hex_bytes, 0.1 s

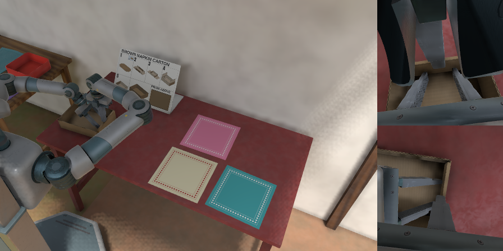R -451 1281 1335, 1 100 0, 93 -1 -36, 0. L -463 1332 1342, 59 77 -22, -35 0 -94, 61. Base. Camera 2158, 1 70 71, 100 -2 0

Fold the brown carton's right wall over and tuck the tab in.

8008097D2800800800FFF7EE7FC7EC800800800864800800800
